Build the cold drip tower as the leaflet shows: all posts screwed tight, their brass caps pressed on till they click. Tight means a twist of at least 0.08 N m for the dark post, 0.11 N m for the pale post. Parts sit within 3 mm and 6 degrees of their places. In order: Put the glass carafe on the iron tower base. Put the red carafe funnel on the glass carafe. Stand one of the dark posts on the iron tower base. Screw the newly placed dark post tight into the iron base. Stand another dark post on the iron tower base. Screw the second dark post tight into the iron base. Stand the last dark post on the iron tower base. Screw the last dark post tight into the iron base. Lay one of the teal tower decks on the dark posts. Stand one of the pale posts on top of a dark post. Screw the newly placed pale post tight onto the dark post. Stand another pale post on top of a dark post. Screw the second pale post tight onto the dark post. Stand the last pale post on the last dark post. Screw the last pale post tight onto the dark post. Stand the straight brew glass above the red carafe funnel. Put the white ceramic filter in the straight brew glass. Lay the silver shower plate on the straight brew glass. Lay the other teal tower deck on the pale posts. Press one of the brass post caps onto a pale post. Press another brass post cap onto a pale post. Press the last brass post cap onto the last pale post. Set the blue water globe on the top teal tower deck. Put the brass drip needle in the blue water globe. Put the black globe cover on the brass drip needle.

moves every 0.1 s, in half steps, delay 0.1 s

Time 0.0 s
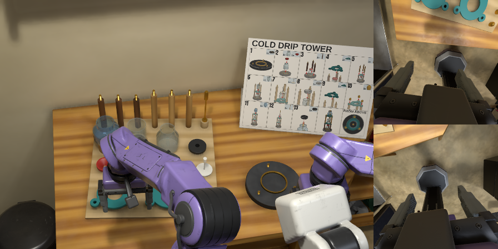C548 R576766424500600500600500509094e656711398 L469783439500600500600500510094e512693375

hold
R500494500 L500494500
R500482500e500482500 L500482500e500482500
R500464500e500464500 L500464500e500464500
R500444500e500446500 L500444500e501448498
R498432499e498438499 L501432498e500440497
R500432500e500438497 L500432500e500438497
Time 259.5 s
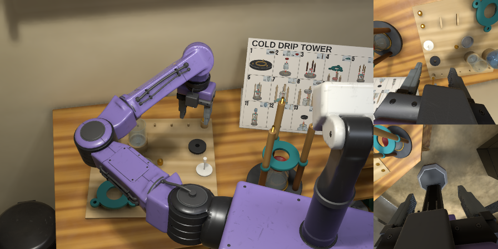C548 R610745446500600500596500472094e675690393 L508786515500600500403500526059e453742454

L378574559500416500500
L378572559502416501504
L378572559503416500500e495518491
L378572559503418500504
L384570557502422501500
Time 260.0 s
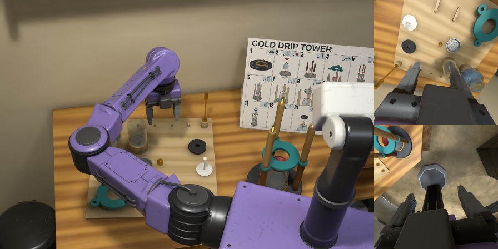C548 R610745446500600500596500472094e675690393 L485800527500600500404500471071e450743451

L394564552502428501504
L418550540502442501500
L441536530502458501500
L466520517
hold
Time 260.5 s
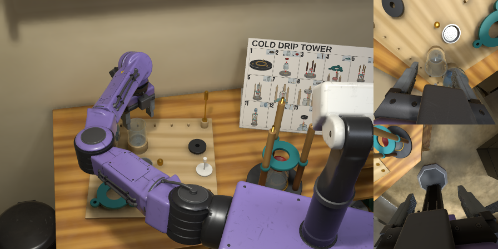C548 R610745446500600500596500472094e675690393 L468810535500600500424500436075e452746453

hold
hold
hold
L502506501
L502514501501500498500
L503530502
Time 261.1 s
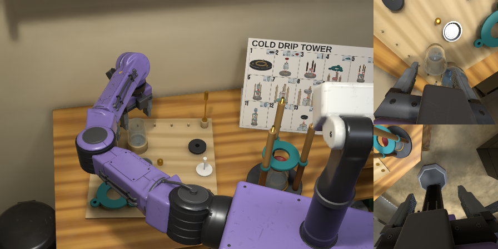C548 R610745446500600500596500472094e675690393 L466812536499600500425500433075e453747453

L504540501
L503542500
L502534501
L500522500
hold
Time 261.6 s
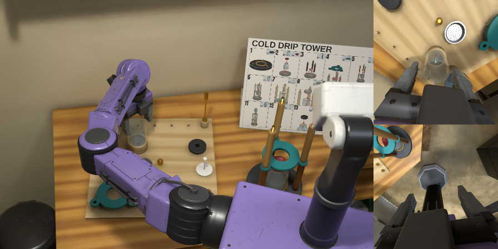C548 R610745446500600500596500472094e675690393 L467818536500600500425500433075e453748454

hold
hold
hold
L500500500500500500479
hold
hold
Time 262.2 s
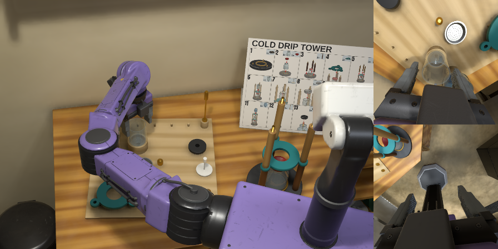C548 R610745446500600500596500472094e675690393 L467819536500600500425500433073e454749454

hold
hold
L500500500500500500494
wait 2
L500488500
L500472500
L501446498
L505426497500498500500e491482495
L531412489e489482491
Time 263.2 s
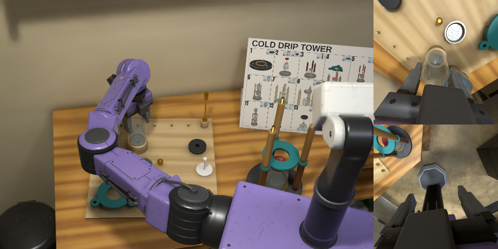C548 R610745446500600500596500472094e675690393 L467816536500600500425500434058e453748454

L562410480498496499500
L593416469500496500500
L614424462
L626432456500496500500
L631436455498496499500
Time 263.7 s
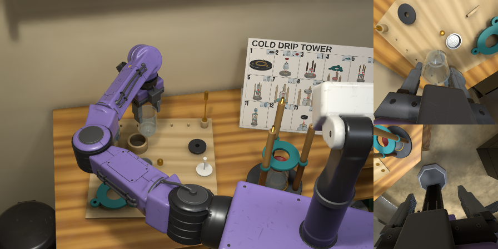C548 R610745446500600500596500472094e675690393 L478801532500600501427501432058e451744452

L633436454498494499500e518488522
L633438454e523492526
L633436454498496499500
L634438455500496500500
L634436455500494500500
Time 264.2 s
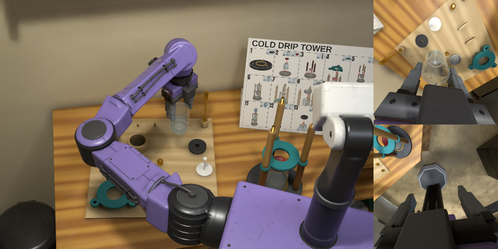C548 R610745446500600500596500472094e675690393 L502789524500600501429501430058e454741455

L635438453
L633438454500496500500e556476546
L633438454498496499500
L633438454498496499500
L631438455498494499500
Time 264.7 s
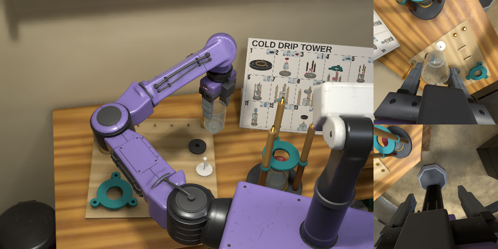C548 R610745446500600500596500472094e675690393 L527777516500600501431501427058e463737463

L631436455e579458542
L630436454500494500500e590452540
L631436453e593452534
L630438454500496500500e599450529
L623448456500496500500e597452522
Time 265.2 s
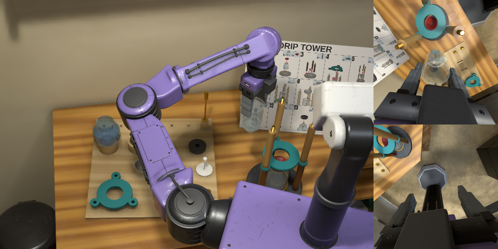C548 R610745446500600500596500472094e675690393 L552766508500600500434500425058e478729471

L612462461e590464517
L583486471501496498500
L550506481
L523514493
L507512498
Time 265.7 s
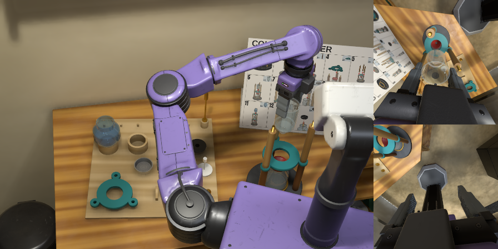C548 R610745446500600500596500472094e675690393 L571759501500600500436500423058e493722475

hold
hold
hold
hold
hold
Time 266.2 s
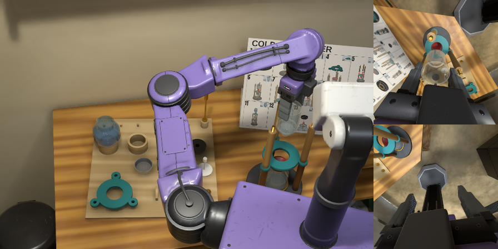C548 R610745446500600500596500472094e675690393 L572761501501600500436501423058e494723475

L498510499499500502500
L500522497
L501548496
L501570496e495544506
L500592497
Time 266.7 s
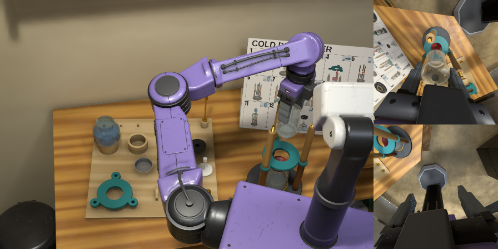C548 R610745446500600500596500472094e675690393 L572765500500600500436500423058e494724475

L498602499
L498600499
L498588499e493554502
L501570498
L501554498
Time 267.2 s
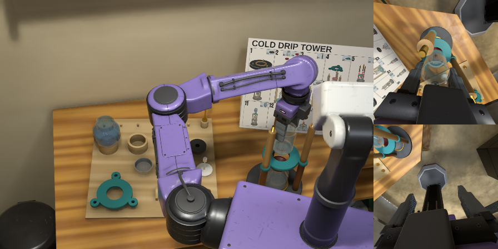C548 R610745446500600500596500472094e675690393 L572781500500600500436500423058e492734476

L500542500
L500532500
L498522499
hold
hold
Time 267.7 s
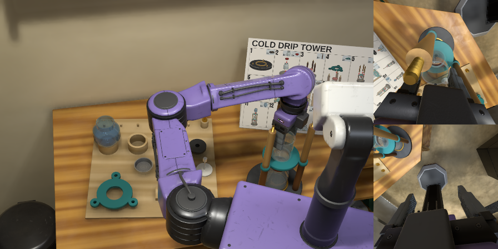C548 R610745446500600500596500472094e675690393 L572790500500600500436500423058e492740476

hold
L500502500499500502510
hold
hold
hold
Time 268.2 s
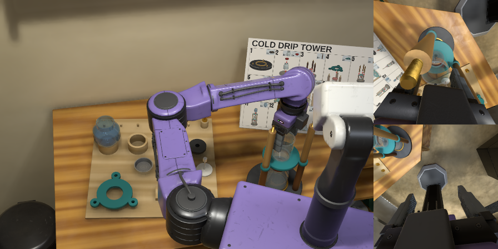C548 R610745446500600500596500472094e675690393 L572791500500600500436500423068e492740476

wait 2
L500486500
L500470500
L500442500
L500416500e503458500
L500394500e504446498
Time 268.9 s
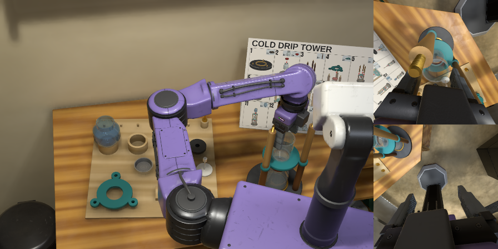C548 R610745446500600500596500472094e675690393 L572788500499600500436499423068e492738476

L500382500e504440495
L498374499e508428493
L492376501500500500497e503428490
L465402509500498500500e480446487
L435440515500498500491e454470484
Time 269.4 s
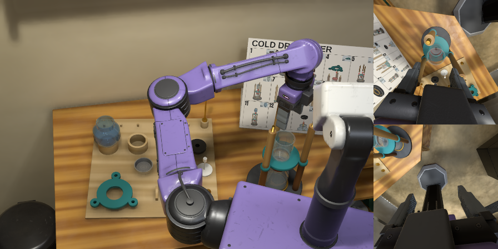C548 R610745446500600500596500472094e675690393 L572768500500600500436500423066e493726475

L409500523e427510483
L395550524500498500496e411542481
L391586526
L392602525500498500495
L393606526
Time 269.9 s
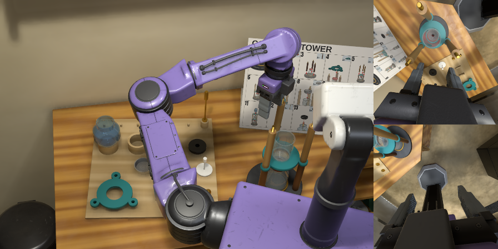C548 R610745446500600500596500472094e675690393 L557765504500600500437500422052e481727472

L395608524499500502495
Re499500502 L392608525e425560459
L392610525499498502495e429556455
L395612524e437556454
L403618523500498500495
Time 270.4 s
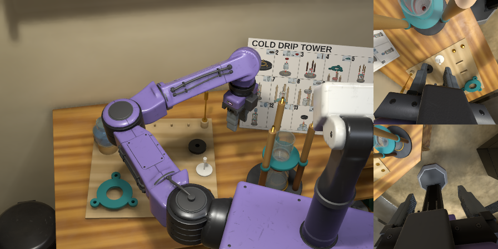C548 R610745446500600500596500472094e675690393 L537785509500600499437499422037e466739465

L415624518
L429632516
L449632511502498501500
L467626507e493542487
L482602504
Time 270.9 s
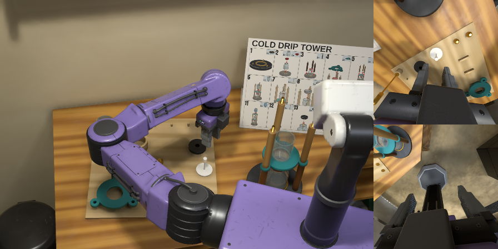C548 R610745446500600500596500472094e675689393 L522806512500600499438499422032e458747458

L492576501502500501497
L497544500
hold
hold
hold
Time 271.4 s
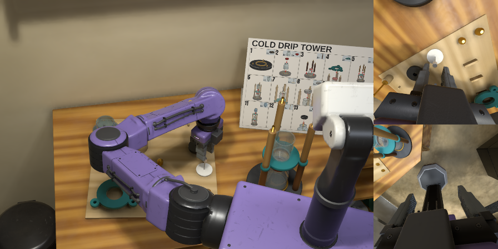C548 R610745446500600500596500472094e675690393 L519823513499600499438499421029e458752458

hold
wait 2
L500506500501500498500
L502514501
L502528501
L502538501
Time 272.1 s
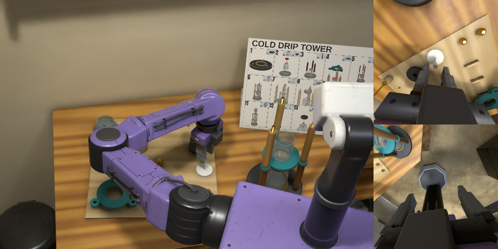C548 R610745446500600500596500472094e675690393 L519824513500600500438500421029e458752458

L502538501
L502532501
L500520500
L500510500
hold
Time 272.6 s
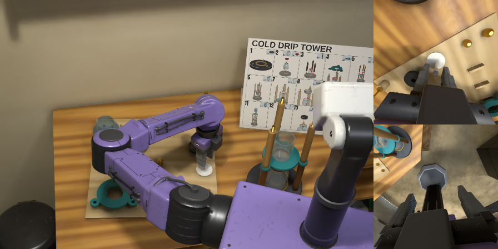C548 R610745446500600500596500472094e675690393 L519830513500600500438500421029e459754458

hold
hold
L500500500500500500478
hold
hold
hold
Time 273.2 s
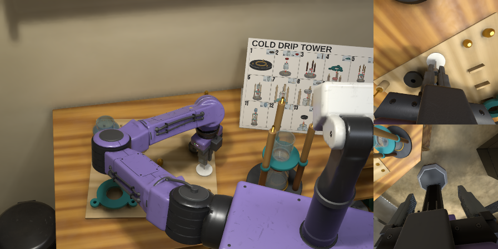C548 R610745446500600500596500472094e675690393 L519830513500600500438500421011e459754458

hold
L501500498500500500496
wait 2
L500500500
L500498500
L500486500
L503470500
L511440499
L524410496e496478502
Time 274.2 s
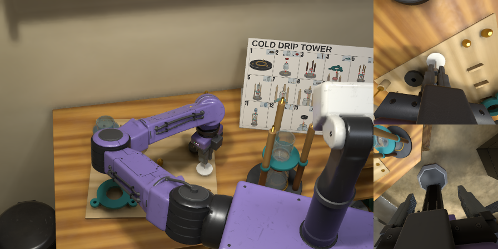C548 R610745446500600500596500472094e675690393 L520828513500600500438500421011e459754458

L539384492
L553368491500502500500
L561360490
L566358490e529458531
L567356489
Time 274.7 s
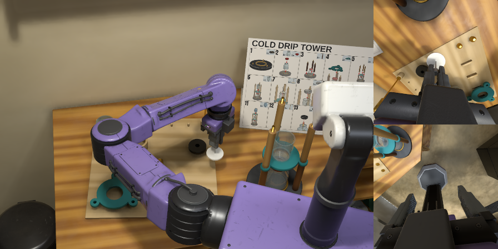C548 R610745446500600500596500472094e675690393 L528806512500600501438501422011e460748460

L567356489498502499500
L567356489
L571358487e554436535
L583370481500502500500e566436536
L599386474e576440536
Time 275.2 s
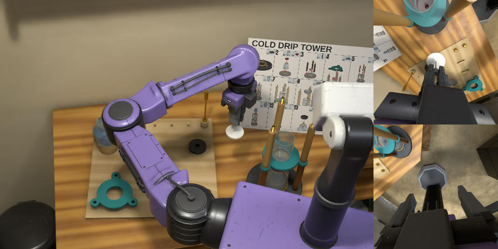C548 R610745446500600500596500472094e675690393 L539782510501600500437501422011e467738466

L618418465e590448537
L632448458500502500500e597460535
L633482457e599476532
L623504459500502500500e596490527
L590522469
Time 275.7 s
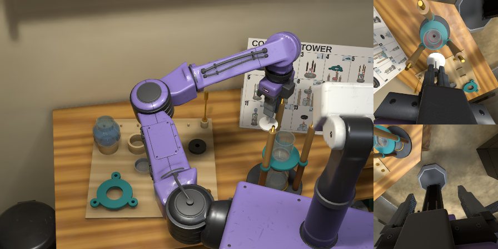C548 R610745446500600500596500472094e675690393 L560767504500600500436500423011e484728473

L556530480
L526526490
hold
hold
hold
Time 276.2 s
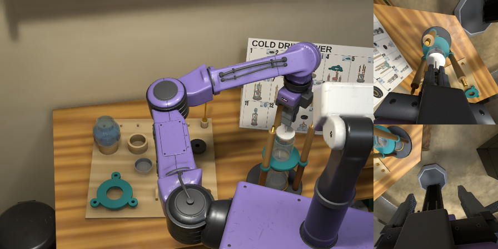C548 R610745446500600500596500472094e675690393 L572771500500600500436500423011e492729476

hold
L503508500
L503516500
L503526500
L501530498
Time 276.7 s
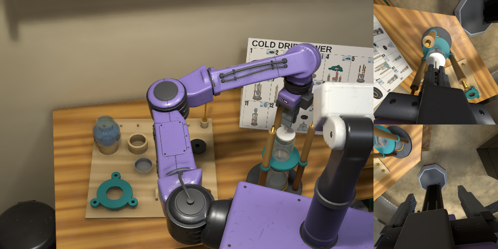C548 R610745446500600500596500472094e675690393 L572772500500600500436500423011e493730476

L501538498
L500548500
L500564500e496542502
L500578500e497550500
L500574500e497546500
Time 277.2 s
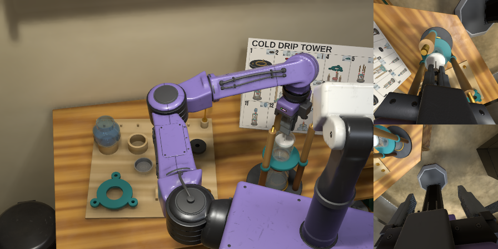C548 R610745446500600500596500472094e675690393 L573781500500600500436500423011e492734476

L500564500e500536500
L500546500e498530499
L500534497e498522499
L500520497
L498512499
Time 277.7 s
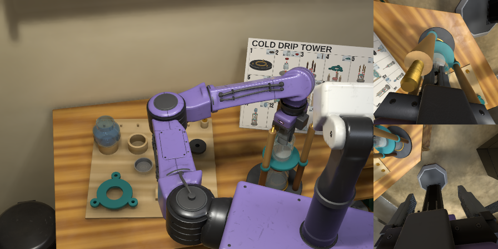C548 R610745446500600500596500472094e675690393 L573791500500600500436500423011e492741476

L500504500
hold
hold
L500500500500500500510
L500500500500500500507
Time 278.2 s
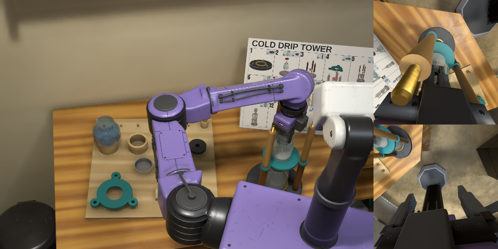C548 R610745446500600500596500472094e675690393 L573793500500600500436500423011e492742476

hold
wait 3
L500486500
L500470500
L500440500
L500412500e504450501
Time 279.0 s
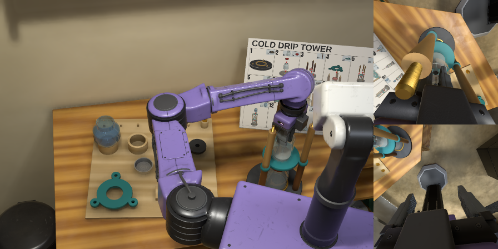C548 R610745446500600500596500472094e675690393 L573791500500600500436500423018e492741476

L500390500e506438499
L498382499e507436498
L490390503500496500500e499438494
L478412508498488499500e491450493
L449464523497472498500e459478488
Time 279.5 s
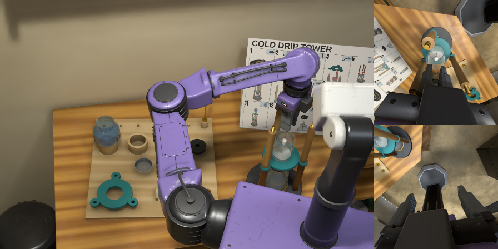C548 R610745446500600500596500472094e675690393 L572773500501600500436501423018e492730476

L419516536495456496507e435508485
L395558547497444495500e409534477
L382578550495438493507e399546470
L376586548498436493500
L377586544498436493506
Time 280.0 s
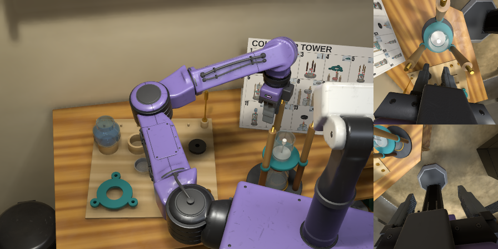C548 R610745446500600500596500472094e675690393 L559774506503600499458500409030e481731473

L376588538498434493500
Re500502500 L376586535498434493505e412536447
L371588531498434493500e417534443
L371588529501434493506e420532437
L370588523502434494500e423528432
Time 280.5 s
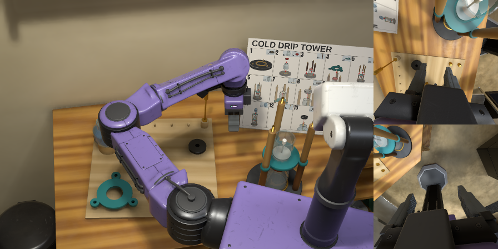C548 R610745446500600500596500472094e675690393 L538788513508600499496500400041e463738464

L371588519503434492505
L371586513503434492500
L369586509503434492506
L367586505504436495500
L366586502504436495505
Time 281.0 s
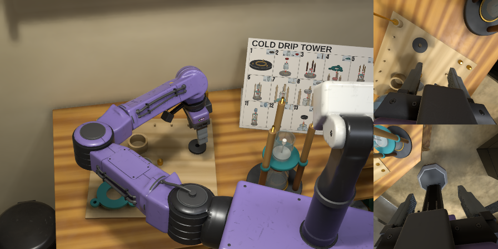C548 R610745446500600500596500472094e675690393 L511807518513599505542500409058e450742451

L366586497505436494500
L367586492505436494506
L373580487507438495500
L383572487505444497505
L407558489504454498500
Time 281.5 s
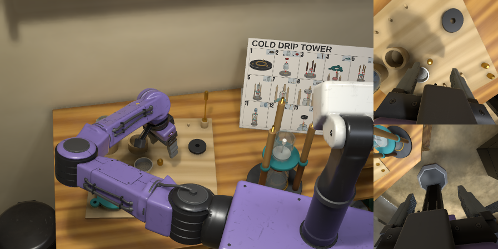C548 R610745446500600500596500472094e675690393 L486823517513598513575499434069e442742439

L432542493504466498500
L461524495
hold
hold
hold
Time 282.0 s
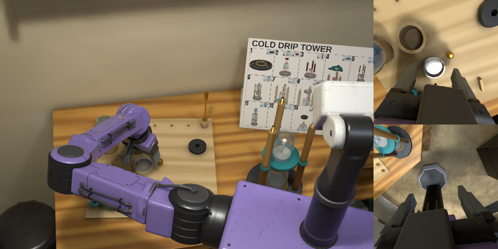C548 R610745446500600500596500472094e675690393 L473831516511598518588499452074e440742435

L500500500
hold
L500502500
L500508500
L500518500
L500534500500500503500
L498546499
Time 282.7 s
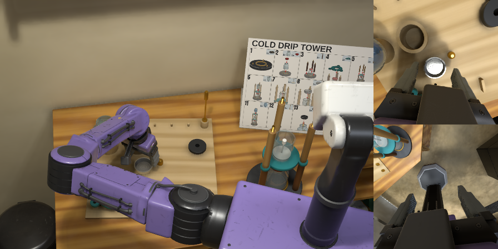C548 R610745446500600500596500472094e675690393 L473832516510598518588500453074e440742435

L498548499
L498540499500500500500
hold
hold
hold
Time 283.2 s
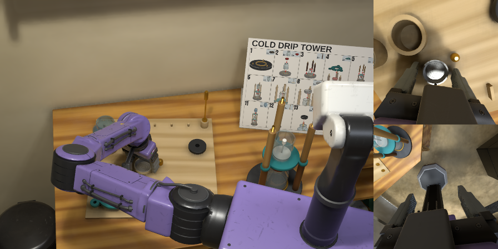C548 R610745446500600500596500472094e675690393 L473840516510598518588500453074e441744438

hold
L500500500500500500481
hold
hold
L500500500500500500495
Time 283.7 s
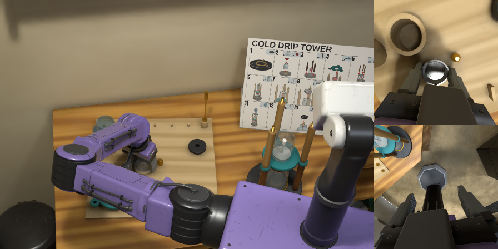C548 R610745446500600500596500472094e675690393 L473840516510598518588500453058e441744438

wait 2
L503488500
L506472499500502500500
L523446503500504500500
L546424506500506500500
L578410510500508500500
L600404515500510500500e511500519
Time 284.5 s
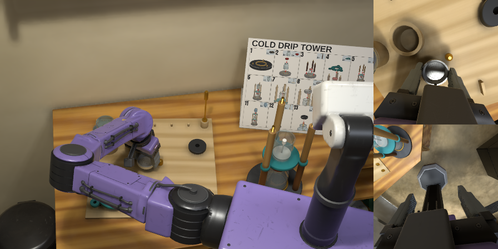C548 R610745446500600500596500472094e675690393 L476833516510598518587500451058e441743437

L615402516500512500500
L620402515499512502500
L623402515500512500500
L623400515500512500500
L624402510500512500500
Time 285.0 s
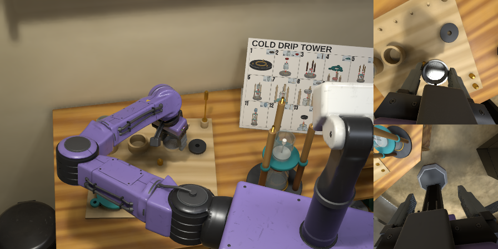C548 R610745446500600500596500472094e675690393 L498814519511598517583500445058e443742442

L625400506500512500500
L624400498500512500500e549488561
L623400492500512500500e552486561
L621400485500512500500e553482559
L620400480500512500500e557478557
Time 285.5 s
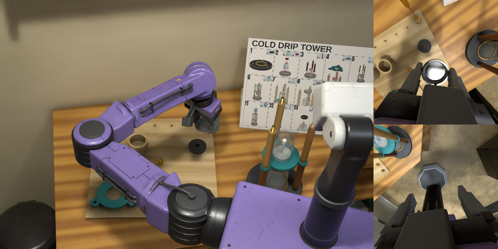C548 R610745446500600500596500472094e675690393 L521796520512598516579500439058e451740453

L619398474500514500500
L620400467500514500500
L618400460500512500500
L617402454500512500500e573454547
L615402450500512500500e574454542
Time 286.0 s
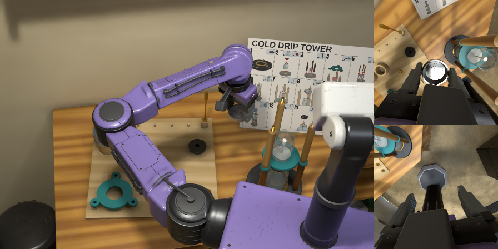C548 R610745446500600500596500472094e675690393 L543777514514598515574500432058e462734463

L615404447498512499500e579452539
L616410446498514499500e583448534
L617430444500514500500e585456531
L602488450500512500500
L581548462
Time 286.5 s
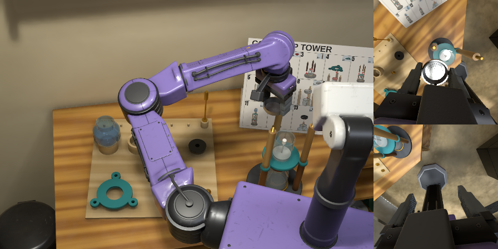C548 R610745446500600500596500472094e675690393 L565760504515598514568500426058e477725470

L550598475
L524616488e507558511
L508604496
L501580498
L498546499
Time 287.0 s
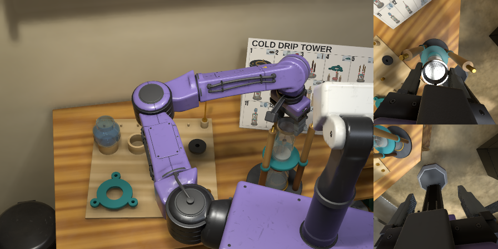C548 R610745446500600500596500472094e675690393 L573777501515598513566500425058e484730474

L500524497
hold
hold
hold
hold
L499506502
